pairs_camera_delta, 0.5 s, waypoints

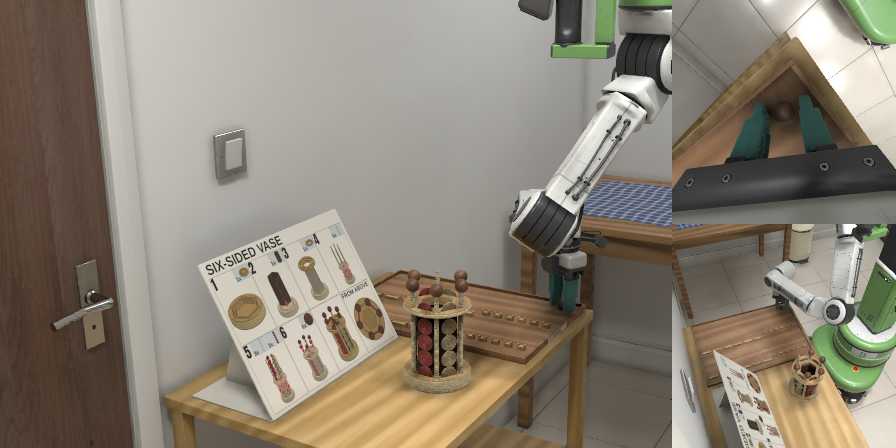R 500 172 2020, 4 96 28, 43 24 -87, 35. Base. Camera 774, -3 -96 -28

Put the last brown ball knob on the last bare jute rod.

position x=+0 y=+2 z=+1 rotation rx=+0.2 ry=+0.0 rz=-0.1 grip=-3 | base forward=+0 left=+0 turn_left=+0.0
